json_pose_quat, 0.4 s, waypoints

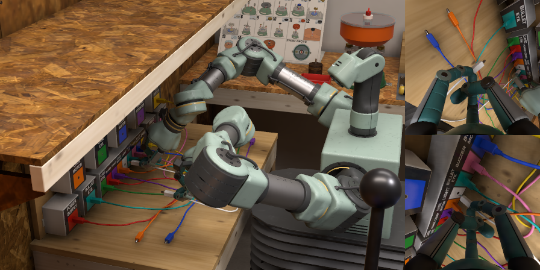R 605 -7 43, 59 -1 -81, -81 0 -59, 13, tips 0 29 102, 7 0 143, -8 1 144. L 433 190 81, 59 0 -81, 81 0 59, 13, tips 0 -28 100, 7 -3 143, -7 -4 143. Base. Camera -33 1433 846, 28 -86 -42, -95 -30 -1
{"right": {"position": [0.605, -0.007, 0.043], "rotation": [0.218, -0.671, 0.673, -0.222], "gripper": 0.013, "thumb": [0.000, 0.029, 0.102], "index": [0.007, 0.000, 0.143], "middle": [-0.008, 0.001, 0.144]}, "left": {"position": [0.433, 0.190, 0.081], "rotation": [0.221, 0.671, 0.674, 0.218], "gripper": 0.013, "thumb": [0.000, -0.028, 0.100], "index": [0.007, -0.003, 0.143], "middle": [-0.007, -0.004, 0.143]}, "base": [0.000, 0.000, 0.000]}

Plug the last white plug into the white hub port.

{"right": {"position": [0.613, -0.003, 0.039], "rotation": [0.208, -0.665, 0.686, -0.212], "gripper": 0.000, "thumb": [0.000, 0.028, 0.102], "index": [-0.001, -0.001, 0.139], "middle": [-0.001, 0.000, 0.141]}, "left": {"position": [0.433, 0.190, 0.080], "rotation": [0.221, 0.670, 0.674, 0.219], "gripper": 0.000, "index": [-0.003, -0.001, 0.137], "middle": [0.002, -0.002, 0.138]}, "base": [0.000, 0.000, 0.001]}
